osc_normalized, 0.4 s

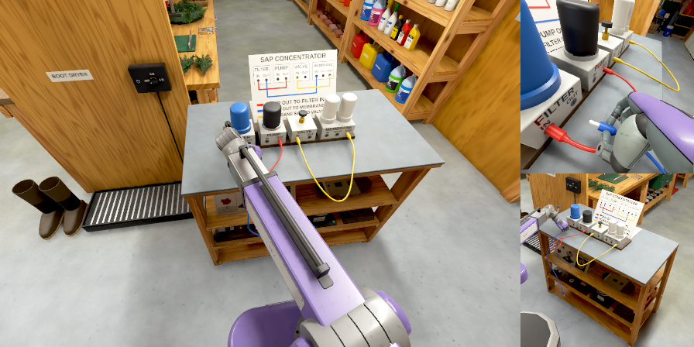R 705 100 889, 40 22 -89, 6 -98 -21, 0, tips 18 35 105, 19 59 104, 7 32 69, -7 29 63, -17 31 56. Base. Camera 33 159 1583, 64 -11 -76, -16 -99 0

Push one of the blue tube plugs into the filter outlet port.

[0.026, -0.010, -0.005, 0.000, 0.000, 0.000, 1.00, 0.000, 0.000, 0.000, 0.000, 0.000, 0.000, 0.000, 0.000, 0.000, 0.000, 0.000, 0.000, 0.000, 0.000, 0.000, 0.000, 0.000, 0.000]
